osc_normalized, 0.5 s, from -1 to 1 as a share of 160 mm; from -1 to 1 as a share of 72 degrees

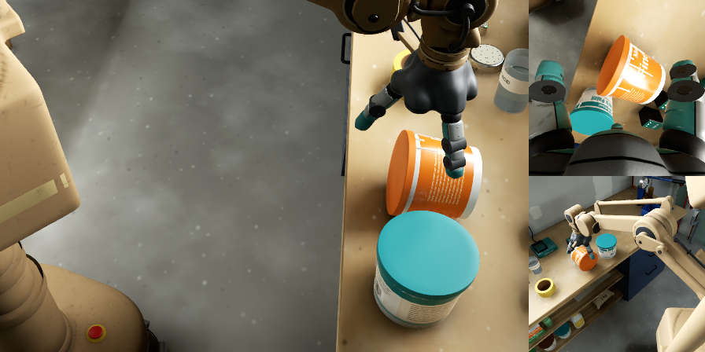R 518 568 1065, 0 0 -100, 72 70 0, 133, tips 0 -80 120, 70 40 120, -70 40 120. Camera 864 17 1695, -50 39 -77, 62 79 0

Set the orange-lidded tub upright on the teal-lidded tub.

[0.005, -0.028, -0.583, 0.000, 0.001, 0.008, -0.66, 0.000, 0.103, -0.004, -0.086, -0.049, -0.003, 0.086, -0.049, -0.003]
